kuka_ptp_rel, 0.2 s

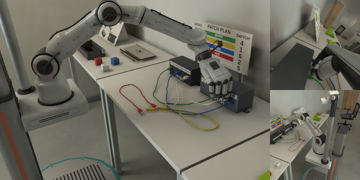R joints 20 51 67 -63 62 88, 744 -385 66, 15 -5 -99, -11 -99 3, 1, tips 22 49 176, 24 79 178, 9 64 89, -14 61 79, -31 59 72. Torso joints 488. Base. Camera -31 -1128 663, 36 81 -47, 89 -44 -7

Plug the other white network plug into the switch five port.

PTP_REL {A1 -0.18, A2 0.56, A3 -0.99, A4 -0.10, A5 1.15, A6 -0.12}
GRIP(0.0)
SET_thumb({thumb_x 0.2, thumb_y 3.9, thumb_z -1.9})
SET_index({index_x 0.5, index_y -4.9, index_z -2.5})
